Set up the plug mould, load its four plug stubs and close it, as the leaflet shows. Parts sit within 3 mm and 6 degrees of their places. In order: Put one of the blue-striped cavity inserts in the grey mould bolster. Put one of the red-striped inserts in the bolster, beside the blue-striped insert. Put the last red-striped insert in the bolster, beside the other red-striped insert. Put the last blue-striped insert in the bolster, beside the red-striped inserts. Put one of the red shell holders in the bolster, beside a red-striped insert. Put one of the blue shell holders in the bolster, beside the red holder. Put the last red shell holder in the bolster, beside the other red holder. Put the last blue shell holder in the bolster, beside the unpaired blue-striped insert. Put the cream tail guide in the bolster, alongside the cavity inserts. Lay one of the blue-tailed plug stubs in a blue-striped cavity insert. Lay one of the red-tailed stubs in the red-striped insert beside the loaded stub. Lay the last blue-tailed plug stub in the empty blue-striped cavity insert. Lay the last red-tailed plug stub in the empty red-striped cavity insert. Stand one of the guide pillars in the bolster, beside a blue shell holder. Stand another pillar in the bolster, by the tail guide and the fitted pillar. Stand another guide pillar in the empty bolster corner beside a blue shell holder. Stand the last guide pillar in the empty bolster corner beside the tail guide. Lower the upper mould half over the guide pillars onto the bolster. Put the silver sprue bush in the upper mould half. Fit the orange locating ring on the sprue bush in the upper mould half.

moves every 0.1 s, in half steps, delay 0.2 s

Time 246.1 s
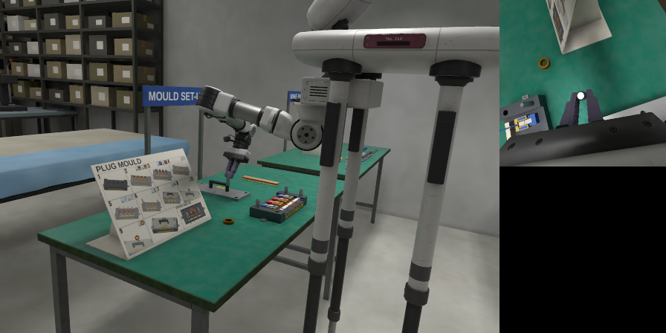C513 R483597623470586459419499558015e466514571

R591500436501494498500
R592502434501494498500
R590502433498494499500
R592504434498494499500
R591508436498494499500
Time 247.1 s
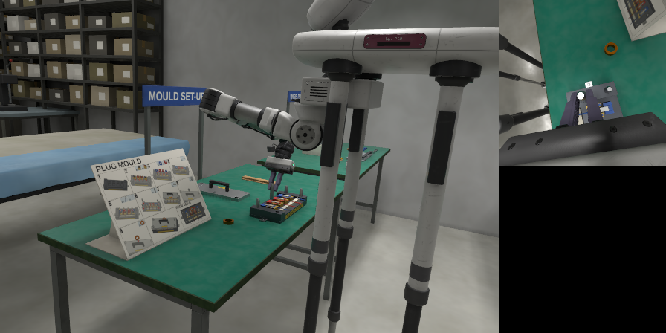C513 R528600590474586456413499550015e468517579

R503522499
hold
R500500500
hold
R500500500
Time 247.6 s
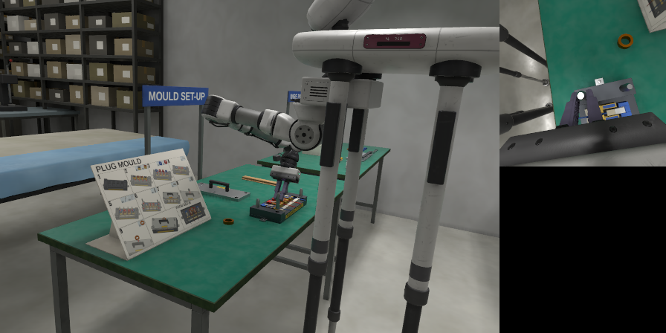C513 R533607587476586456413500549015e469523583

R502510501
R503520502499500502500
R501520503
R501516503
R500514500
R500512500
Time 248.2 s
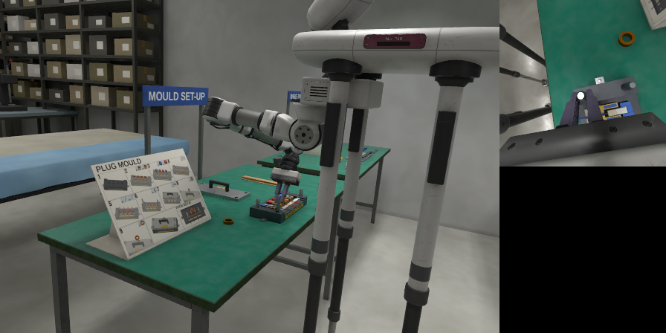C513 R533610587475586456413500549015e470525585

hold
R500502500
hold
hold
R500506500
R500514500
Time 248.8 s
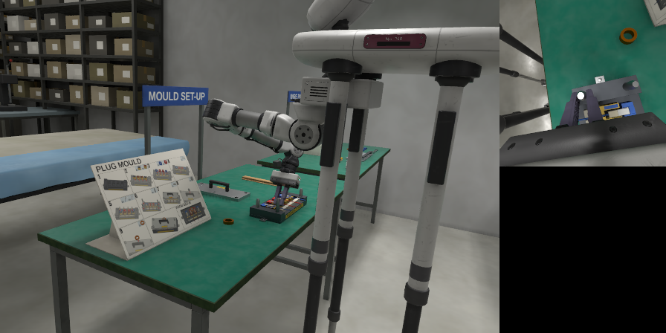C513 R533613587475586456413500549015e470526585

R500518500
R500518500
R500518500
R502518501500500500510
hold
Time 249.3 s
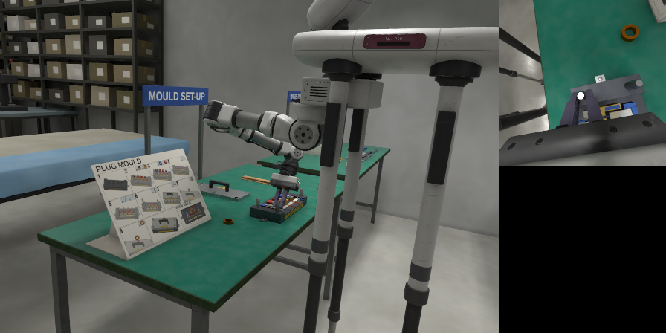C513 R533616587475586456413500549015e471528586

hold
R500504500
hold
hold
hold
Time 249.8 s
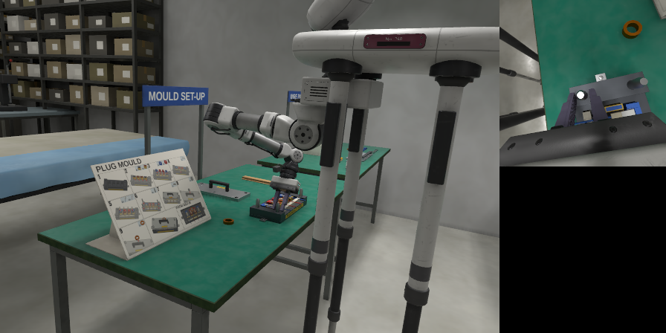C513 R533619587475586456413500549025e471530587

hold
hold
R500480500
R499456502500502500518e492478486
R496432507504508498500e493460477
R490420513505518496500
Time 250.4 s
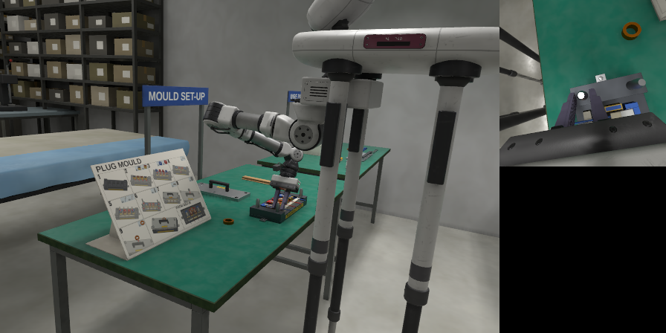C513 R533616587475586456413500549025e471529586

R473424533508528495500
R458436554509534494500
R446456570510536492500
R440474576510536492500
R438488579508538491500
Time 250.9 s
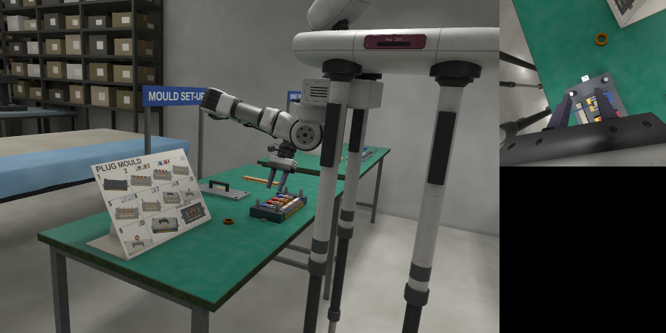C513 R527598595471590467425500566043e469516578

R439494582508538491500
R439500582508538491500
R439502582508538491500
R439502582507538488500
R439502582506538487500
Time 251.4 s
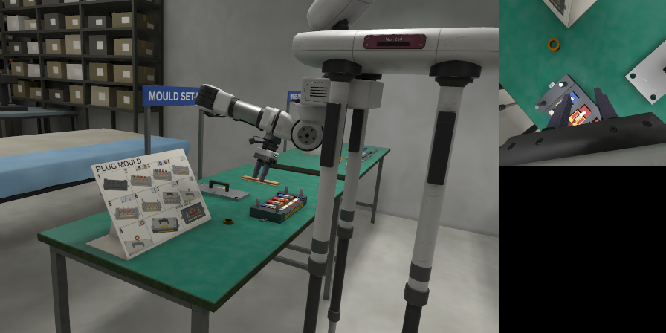C513 R511596616471594483451500587043e465513568

R440502580505538489500
R442502580505538489500
R442500580503538488500
R441500579503538488500
R441502579503538488500
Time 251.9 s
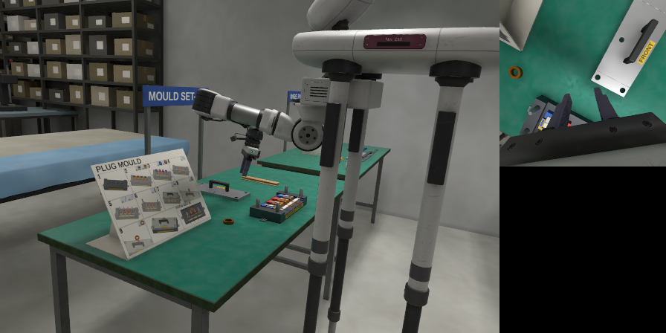C513 R495596637478597496482500598043e463517564

R442504580500538488500
R443506578498538487500
R443510578498538487500
R443520575498538487500
R448530571497538489500
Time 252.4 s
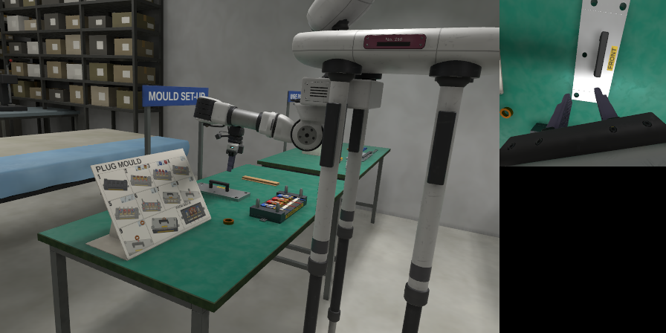C513 R479596657489599501516500599043e464523569

R459544557496534491500
R472554539498530492500
R486552519499522495500
R496542507499512497500
R502522501
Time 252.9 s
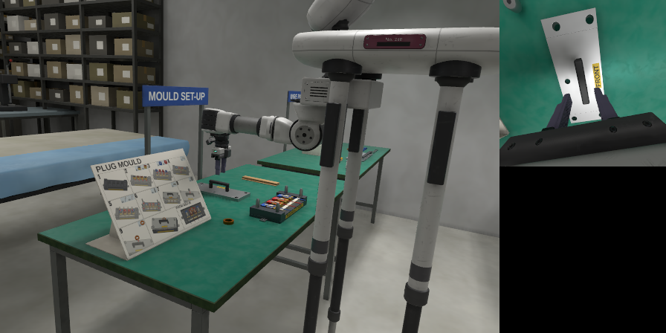C513 R468606672499600501544500590043e468533582

hold
R500500500
hold
R500504500
R497514501
R496528500
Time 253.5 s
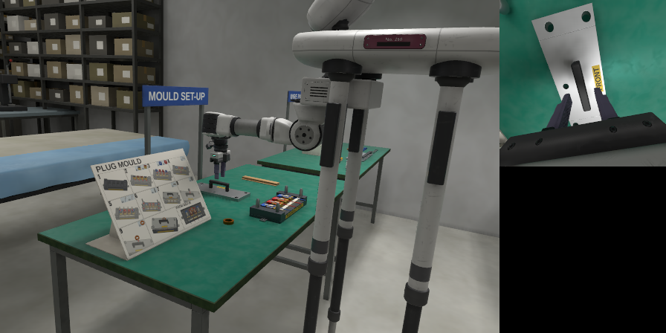C513 R468610672500600500547500588043e469537583

R497538501
R498540499
R500532500
R500524500
R500512500
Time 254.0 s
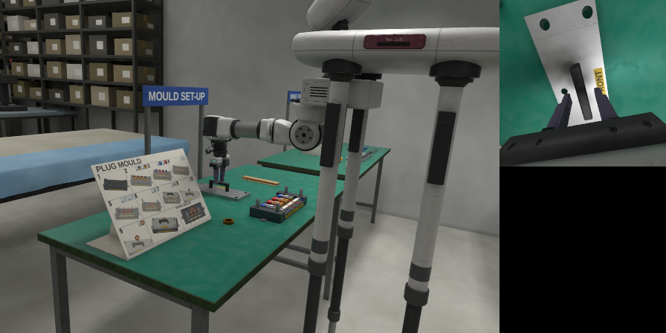C513 R467618672500600500547500588043e469540584

hold
R500500500
R500500500500500500460
R500500500500500500460
R500500500500500500460
R500500500500500500460
R500500500500500500473
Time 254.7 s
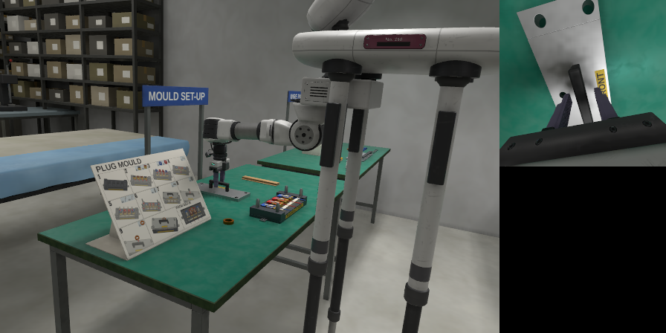C513 R467621672500600500547500588041e470542584

hold
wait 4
R500480500500502500500
R500458500500504500500
R503432499500516500500
R508420495500528500500
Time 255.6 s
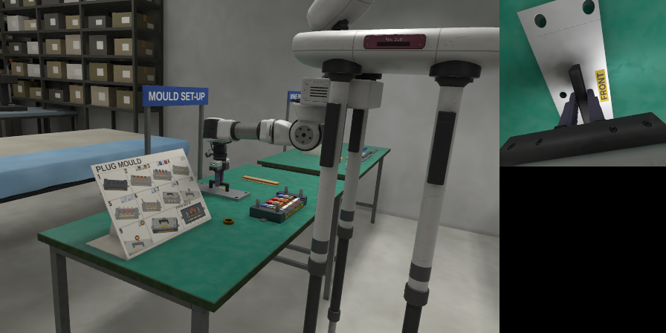C513 R467621672500600500548500588018e470542584

R518414485500534500500
R528420477500536500500
R539432470502538501500
R548448464500538500500
R555460459500538500500
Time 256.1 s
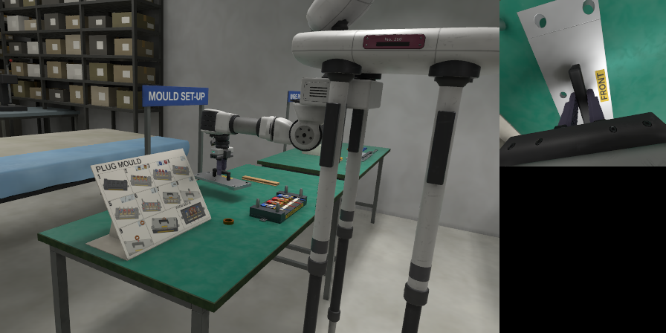C513 R470604669500600500567500574018e467533580

R559470456500538500500
R560478455500538500500
R561482453498538499500
R561488453498538499500
R560490455500538500500
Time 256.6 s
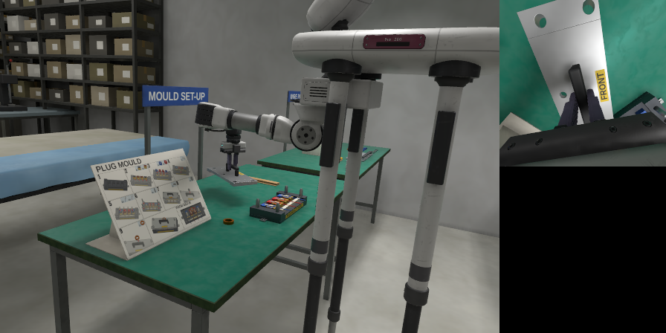C513 R484596659500600500589500546018e464527572

R560490455500538500500
R561490453500538500500
R561490453499538502500
R561490453499538502500
R559490454500538500500e498502492
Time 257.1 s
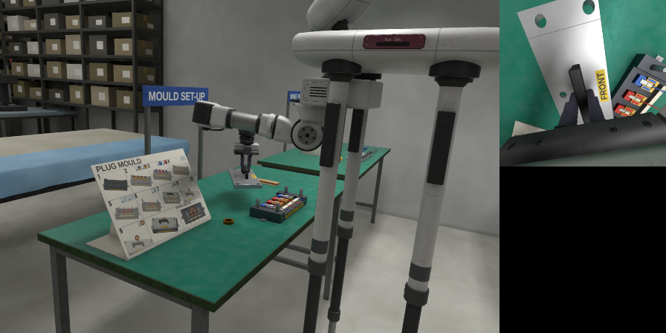C513 R500596647500600500599500512018e463526566

R559492454500538500500
R561492453500538500500
R560490455498538499500
R555490459500536500500
R548490464500530500500
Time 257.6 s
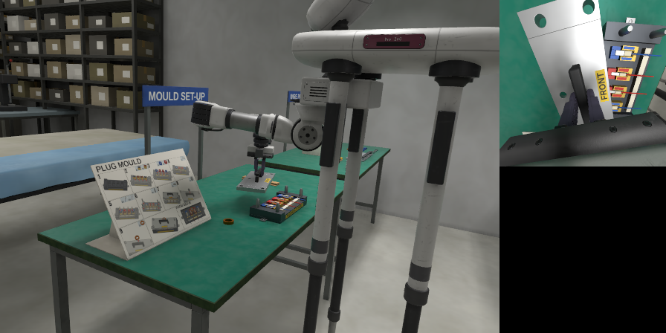C513 R516596635499600500597501476018e462526565

R538492472500522500500
R526492481499516502500
hold
R504490498500502500500
hold
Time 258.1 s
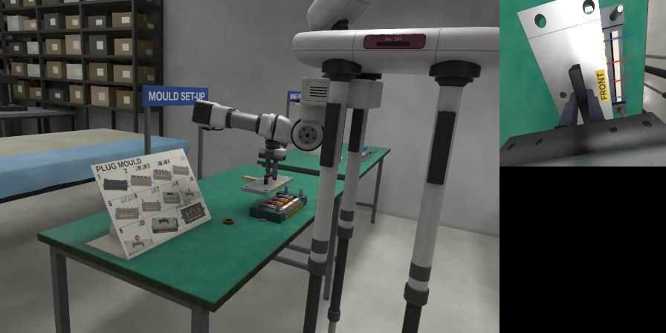C513 R527596627499600499588500453018e463525566

hold
R515494490
R531498484
R546500474
R552502473501500503500
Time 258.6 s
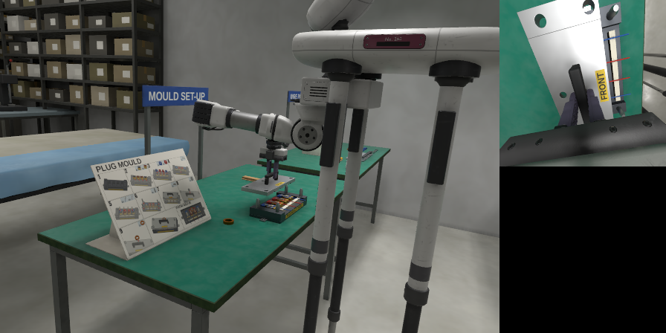C513 R529596626499600499588500452018e463525567

R545506476
R531508484
R515508490
R508508495
R503508499
